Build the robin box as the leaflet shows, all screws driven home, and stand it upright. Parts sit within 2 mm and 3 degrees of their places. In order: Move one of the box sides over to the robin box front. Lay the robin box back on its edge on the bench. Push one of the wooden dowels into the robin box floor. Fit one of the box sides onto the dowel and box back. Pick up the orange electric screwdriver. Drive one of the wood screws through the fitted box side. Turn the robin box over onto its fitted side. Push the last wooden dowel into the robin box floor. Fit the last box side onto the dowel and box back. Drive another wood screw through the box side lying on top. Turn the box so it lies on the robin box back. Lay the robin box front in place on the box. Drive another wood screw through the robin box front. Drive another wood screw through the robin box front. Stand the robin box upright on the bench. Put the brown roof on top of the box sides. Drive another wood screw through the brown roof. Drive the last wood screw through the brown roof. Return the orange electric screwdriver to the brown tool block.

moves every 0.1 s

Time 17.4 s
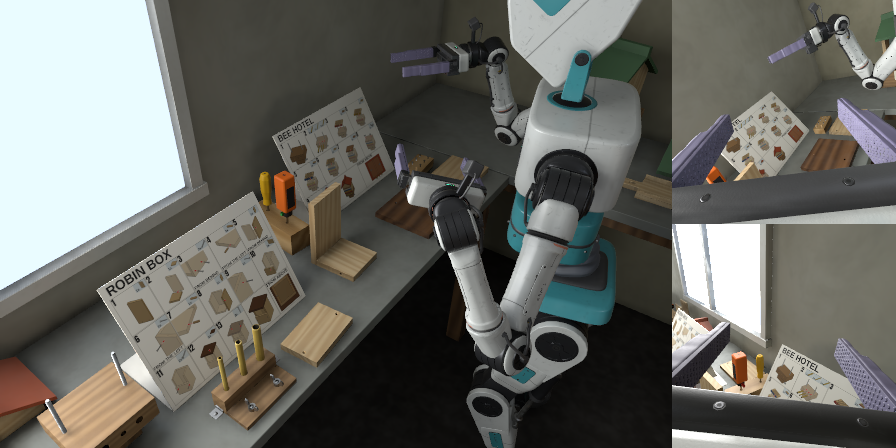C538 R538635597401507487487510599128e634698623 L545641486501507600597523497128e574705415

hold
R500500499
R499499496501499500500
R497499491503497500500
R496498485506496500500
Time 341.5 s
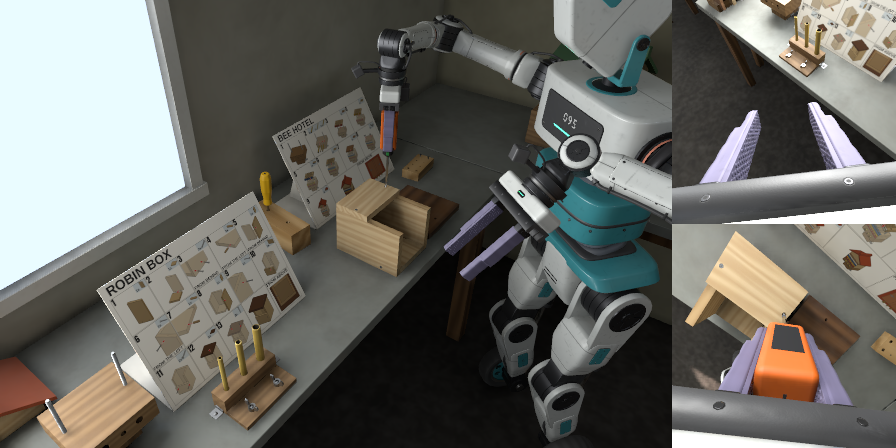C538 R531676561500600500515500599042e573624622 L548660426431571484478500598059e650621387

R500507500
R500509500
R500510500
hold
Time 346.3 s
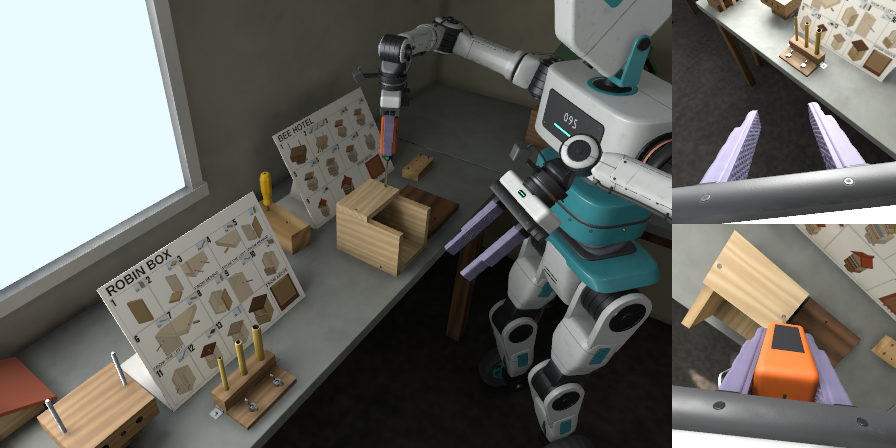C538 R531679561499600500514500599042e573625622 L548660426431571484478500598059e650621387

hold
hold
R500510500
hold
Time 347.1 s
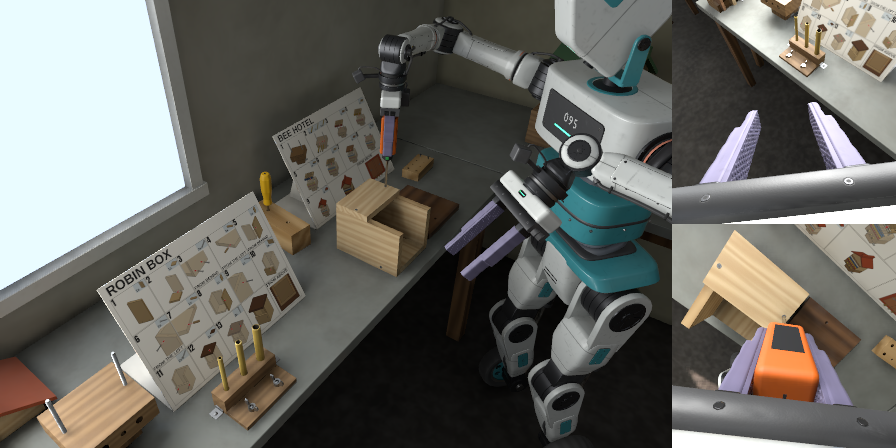C538 R531679561499600500514500599042e573625622 L548660426431571484478500598059e650621387

hold
hold
R501511500
hold
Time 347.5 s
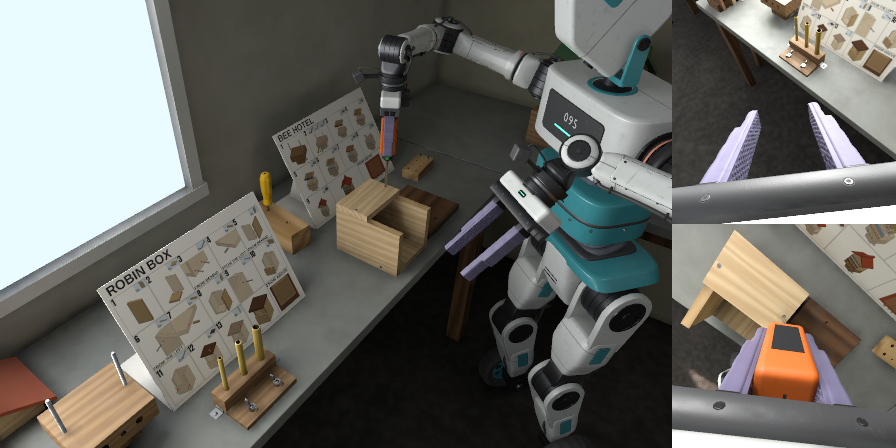C538 R531680561499600500514500599042e573625622 L548660426431571484478500598059e650621387

hold
R500511501
hold
hold
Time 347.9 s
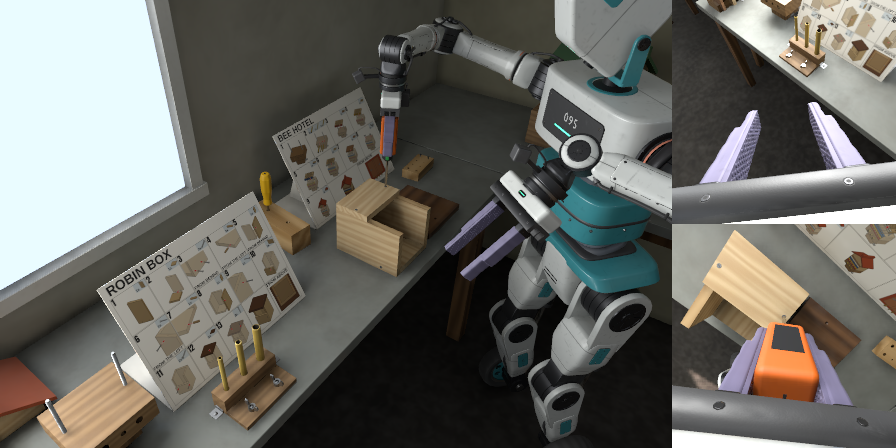C538 R531680561499600500514500599042e573625623 L548660426431571484478500598059e650621387

hold
hold
hold
hold
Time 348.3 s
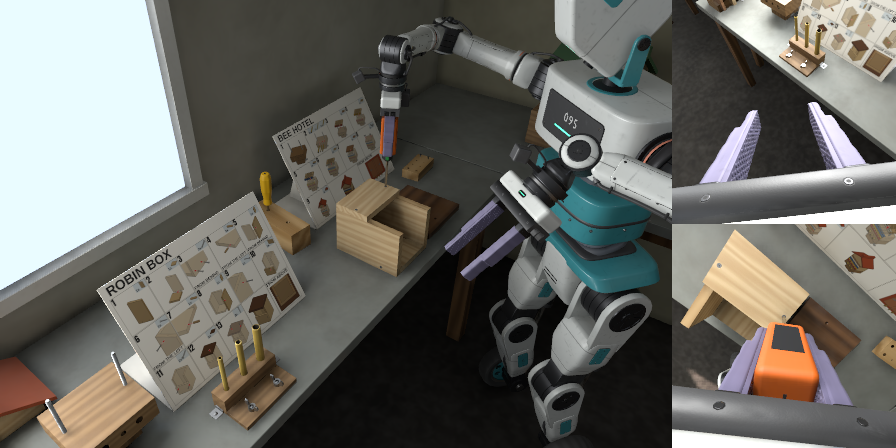C538 R531680561499600500514500599042e573625623 L548660426431571484478500598059e650621387

R500502500
R500493500
R500479500
R501469500
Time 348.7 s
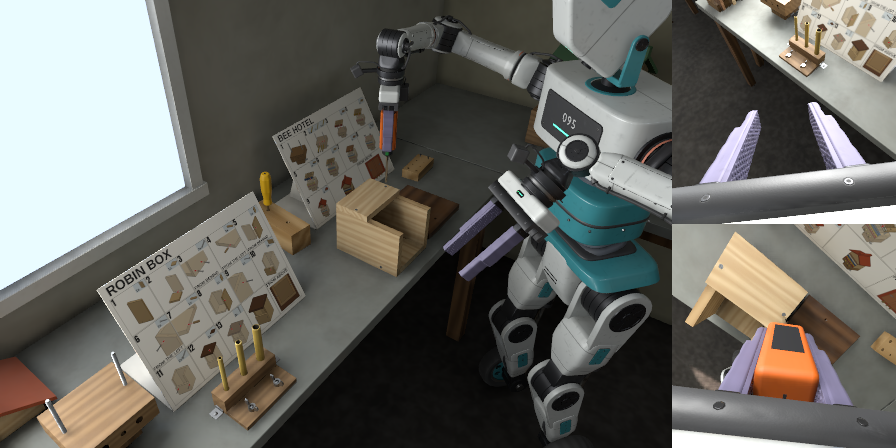C538 R531674561501600500515500599042e573624622 L548660426431571484478500598059e650621387

R501472499
R500481499
R499490500
hold
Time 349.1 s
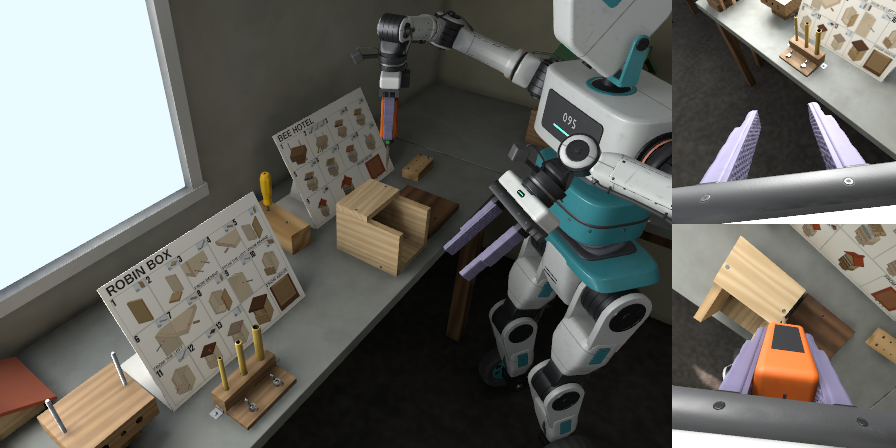C538 R531667561500600500515500599042e573620620 L548660426431571484478500598059e650621387

hold
hold
R500499500 L497511506500503497500
L494524513500506493497
L491535520501508490500
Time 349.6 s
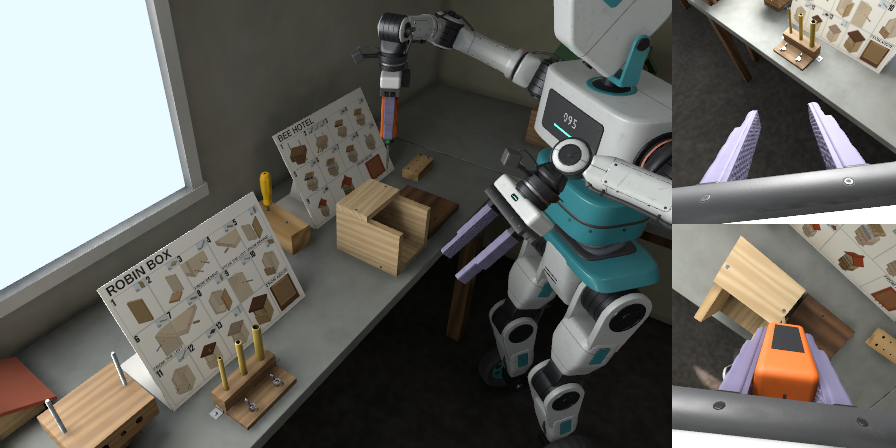C538 R531667561500600500515500599042e573620620 L547665429435575487482501598059e647621388

L489543526501511487500
L489548528501512486497e465497511
L489549528501512486495e463499513
L489546527501512486500e461505515
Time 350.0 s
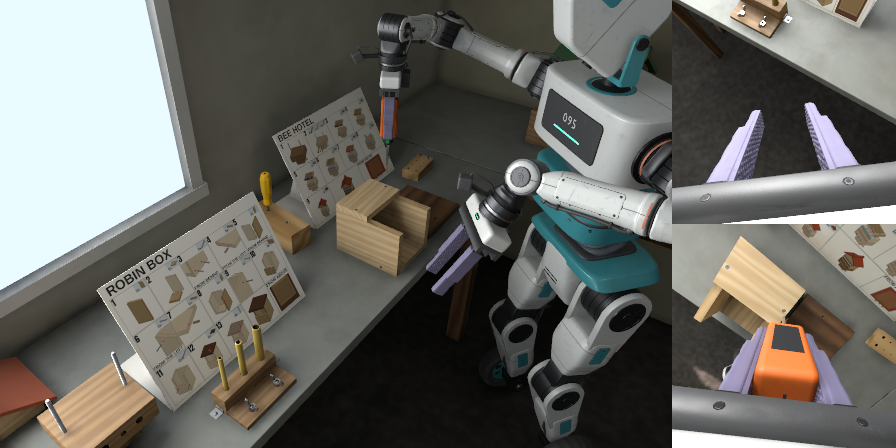C538 R531667561500600500515500599042e573620620 L542686441451587498500502600051e632620393

L490543525501512487500e463508516
L493534520501509491500e472507514
L496523514501506494500
L498511507501503497500
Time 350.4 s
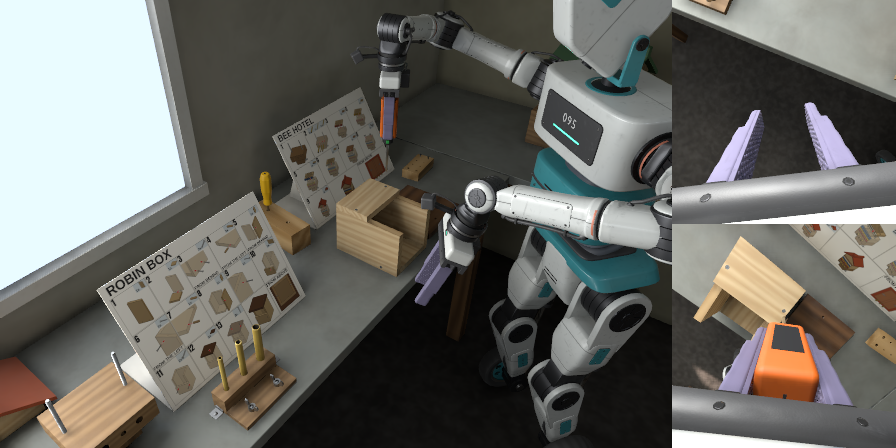C538 R531667561500600500515500599042e573621620 L539701450465594505514500599051e619623399

L499503502
L500500500500500500500
hold
B500500499
B499500492
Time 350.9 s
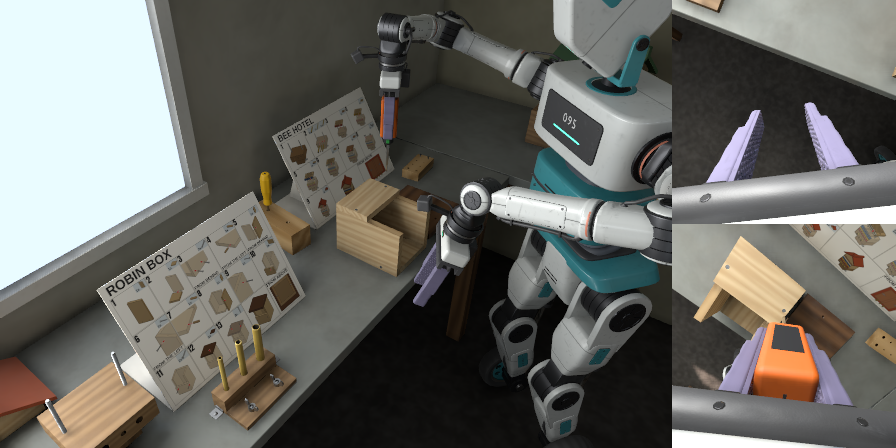C538 R531667561500600500515500599042e573620620 L538702451466594505515500599051e618623400

B498500480
R501499501 B497500465
R501499502 L500499501 B495500452
B494500442
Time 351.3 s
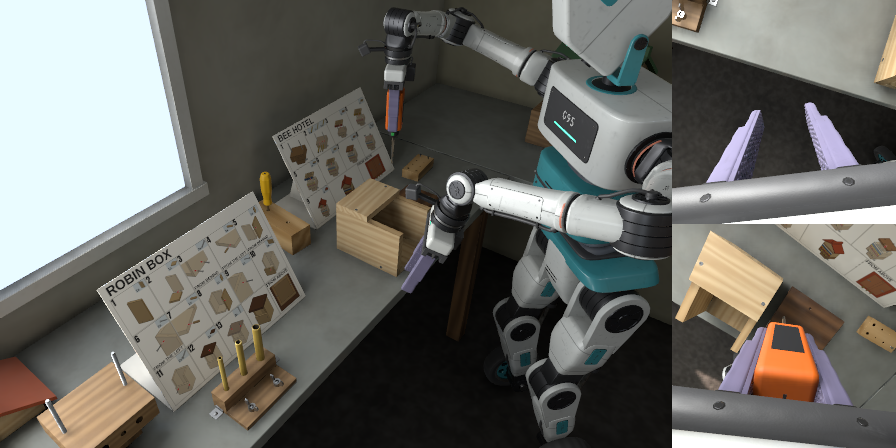C538 R537667574500600500525500597042e584621629 L533702463467594509525500597051e607623405

L500499501 B493501435
R501499500 L500500501 B493501431
R501499500 B493500429
B494500431
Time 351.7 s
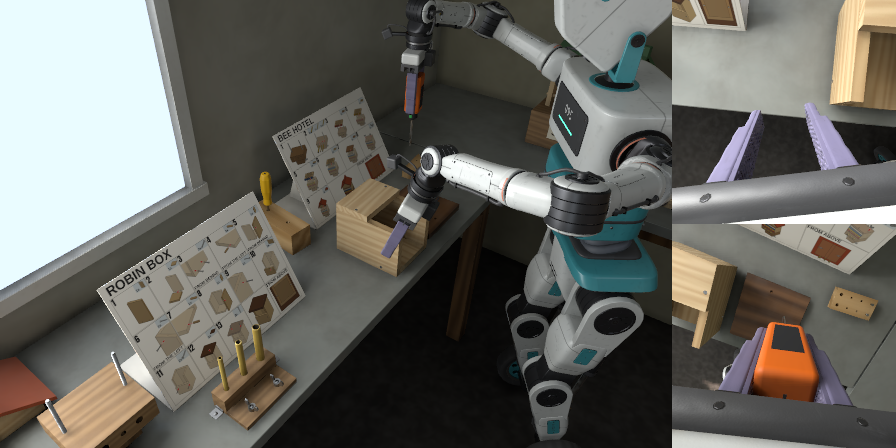C538 R554667600500600500545500589042e612621643 L526702492470594515545500589051e586623420

B494501436
B494501443
B495500453
B497500466
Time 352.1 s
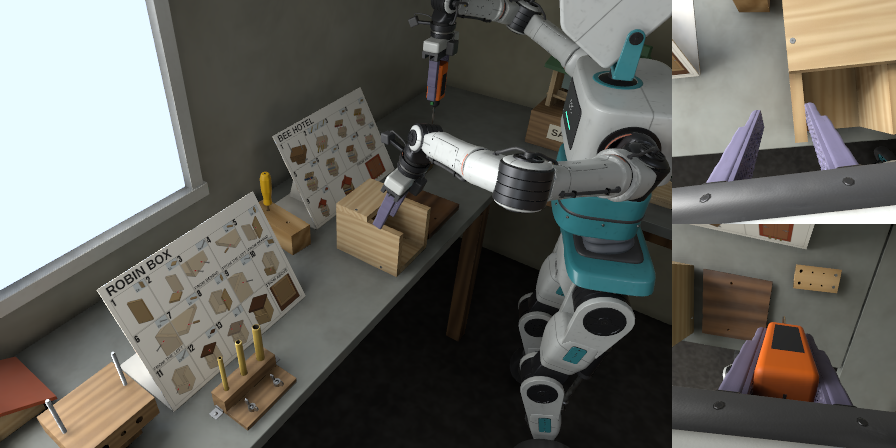C538 R572667618500600499560501580042e637621650 L526702517473594520560500580051e571623435

R499499500 B498500480
R498499498 L499500498
hold
hold
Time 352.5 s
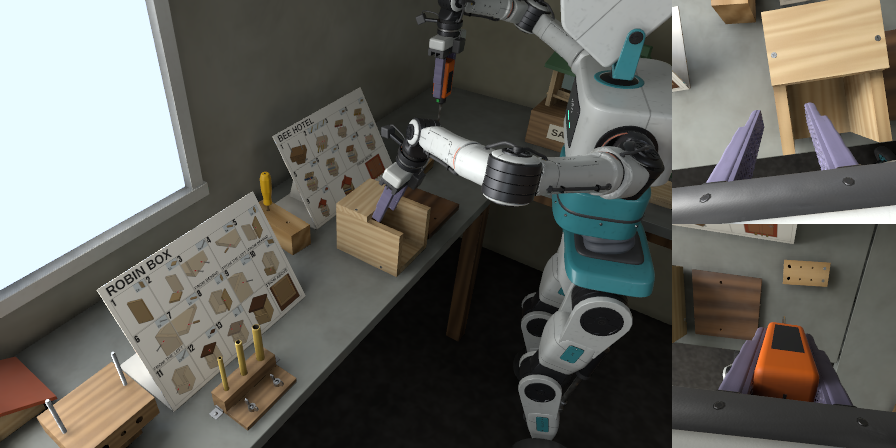C538 R575667621500600500563500578042e641621651 L526702522474594521563500578051e569623438

hold
hold
hold
hold
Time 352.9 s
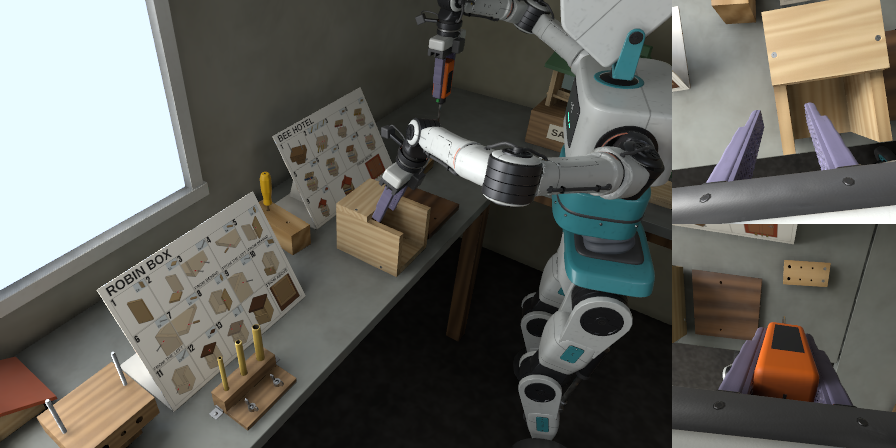C538 R575667621500600500563500578042e641621651 L526702522474594522563500578051e569623438

L499510500
L497521500
L494528502500499500500
L492530505
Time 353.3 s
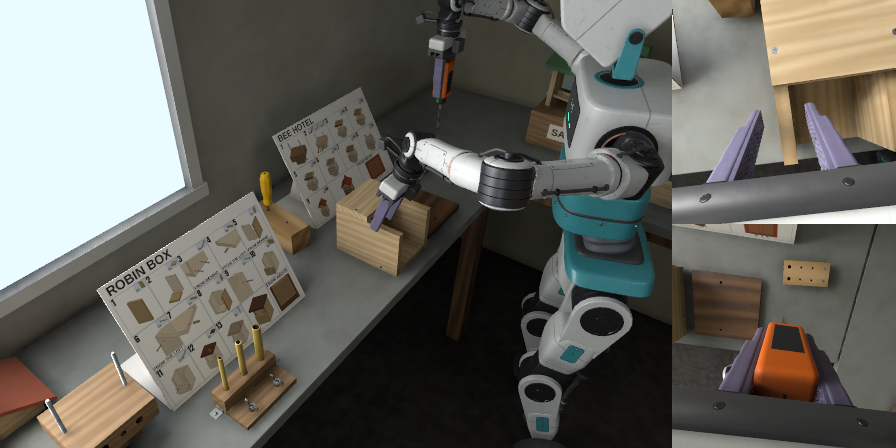C538 R575667621500600500563500578042e641621651 L524712522474594521562500578051e567627440

L491531507
L491530507
L491530507
L491530507e494514514
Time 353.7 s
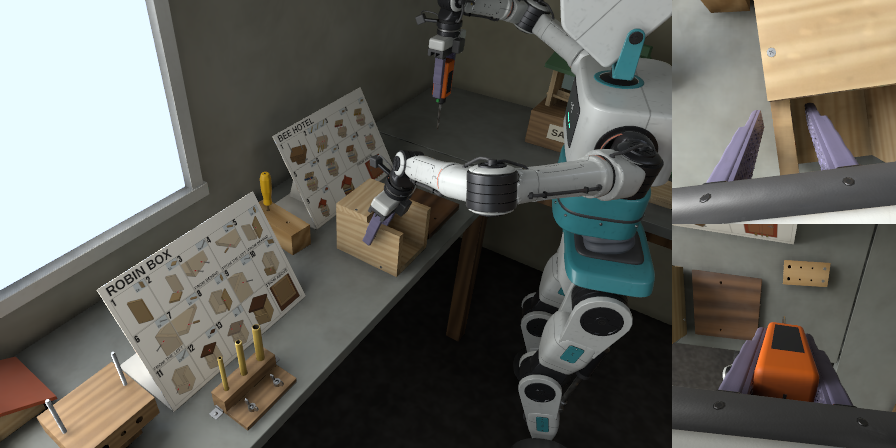C538 R575667621500600500563500578042e641621651 L520725526474594521562500578051e564634445

L493527505e495512513
L494521504e497509509
L497511502
L499503501
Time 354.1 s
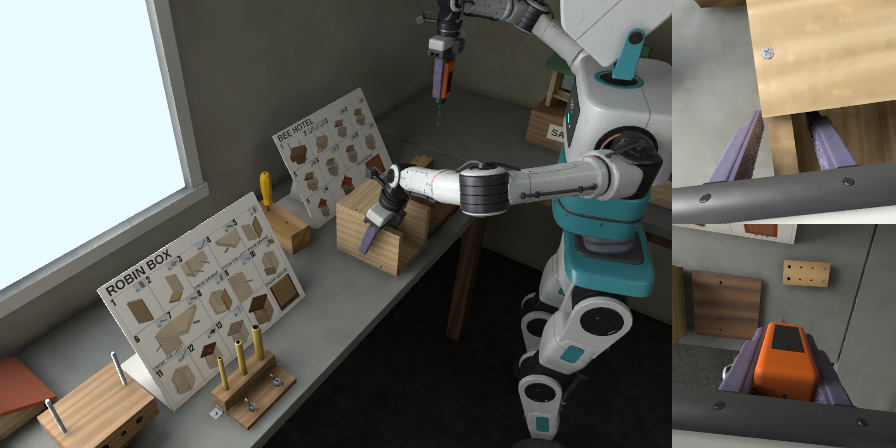C538 R575667621500600500563500578042e641621651 L518733527474594521562500578051e563638450

hold
L500500500500500500460
L500499500500500500460
L500499500500500500460
hold
L500500499500500500460
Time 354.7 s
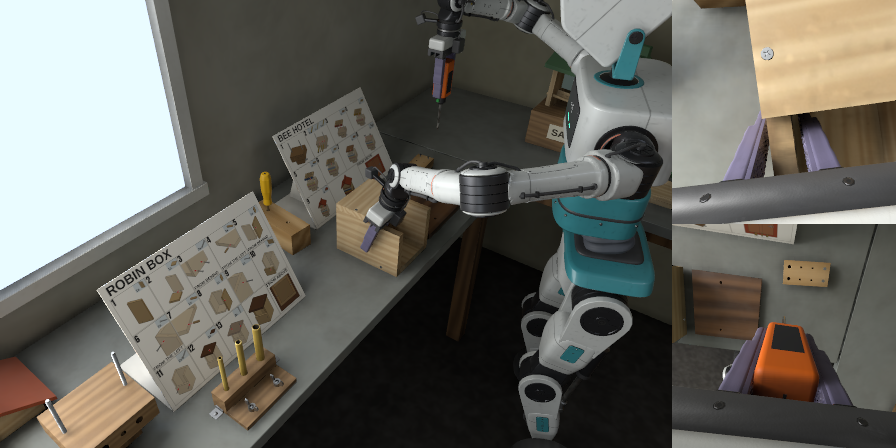C538 R575667621500600500563500578042e641621651 L518733527473594521562500578021e563638450

L500500499500500500478
hold
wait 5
L500489499500501500500
L500478497499503499500
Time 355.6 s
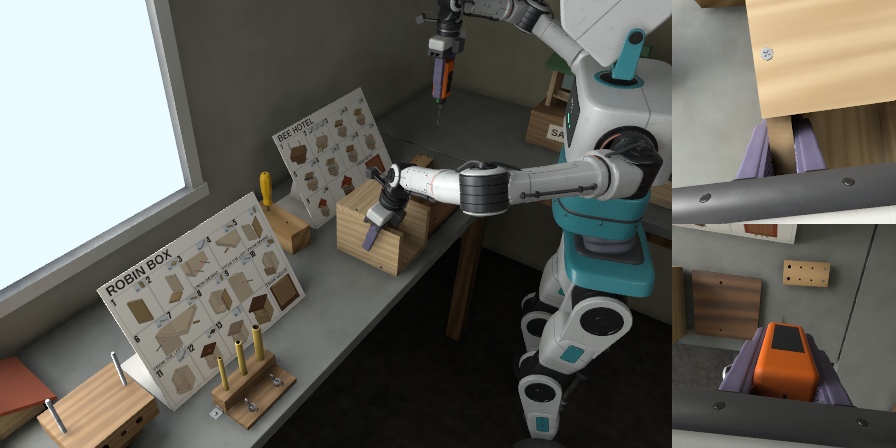C538 R575667621500600500563500578042e641621651 L518732526474594520562501578018e563637450

L499469495499508498500
L498465490500513496500
L498461483499517495500
L498459481498519496500
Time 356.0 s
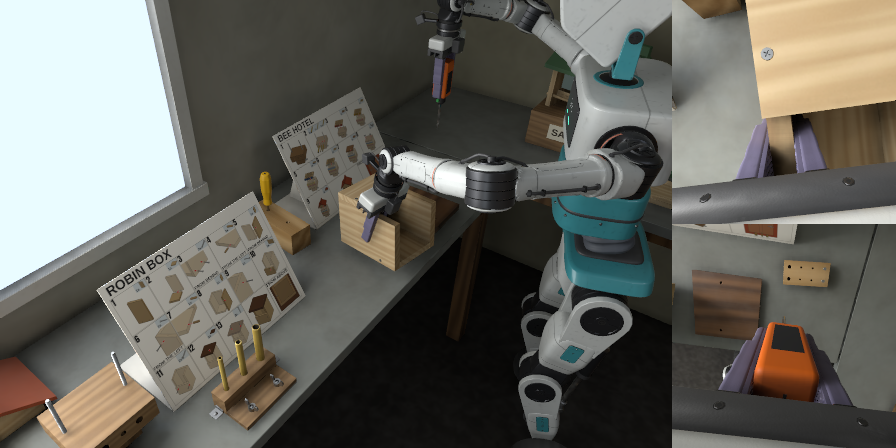C538 R575667621500600500563500578042e641621651 L517719521484597518577501564018e564632446

L498460481497519497500
L499462481497519498500
L499463481497520499500
L499464480496520500500
